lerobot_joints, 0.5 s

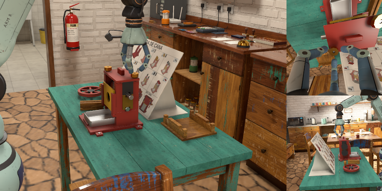R joints -11 12 91 -2 66 -39, 464 87 228, 0 0 -100, 63 78 0, 40, tips 0 -28 146, 24 14 146, -24 14 146. Torso joints 206. Base. Camera 27 -997 540, 38 86 -34, 92 -40 2
{"j1.pos": -11.0, "j2.pos": 12.1, "j3.pos": 91.3, "j4.pos": -2.2, "j5.pos": 66.5, "j6.pos": -39.1, "grip.pos": 28, "thumb_x.pos": 0.0, "thumb_y.pos": -27.8, "thumb_z.pos": 146.2, "index_x.pos": 24.4, "index_y.pos": 14.0, "index_z.pos": 146.1, "middle_x.pos": -24.2, "middle_y.pos": 14.3, "middle_z.pos": 146.3, "t1.pos": 206.0, "forward.pos": 0.0, "left.pos": 0.0, "turn_left.pos": 0.0}

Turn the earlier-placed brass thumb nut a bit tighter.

{"j1.pos": -10.6, "j2.pos": 12.8, "j3.pos": 92.4, "j4.pos": -2.1, "j5.pos": 64.6, "j6.pos": -45.0, "grip.pos": 28, "thumb_x.pos": 0.0, "thumb_y.pos": -27.5, "thumb_z.pos": 146.2, "index_x.pos": 24.7, "index_y.pos": 14.3, "index_z.pos": 146.1, "middle_x.pos": -23.7, "middle_y.pos": 14.6, "middle_z.pos": 146.2, "t1.pos": 206.0, "forward.pos": 0.1, "left.pos": 0.0, "turn_left.pos": 0.0}
